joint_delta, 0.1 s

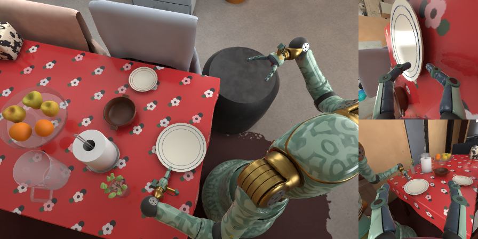R joints 24 32 -1 118 114 -76 49, 350 -86 264, 4 100 -7, 100 -5 -9, 83, tips 0 -50 96, 0 49 97. L joints -18 24 47 103 89 -95 -81, 248 337 35, 47 -67 -58, -33 47 -82, 21, tips 0 17 96, 0 -16 96. Torso joints 333. Camera 80 382 959, 33 -19 -92, -52 -85 -1

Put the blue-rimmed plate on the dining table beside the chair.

L506494487500490509500501t500500500i500500500
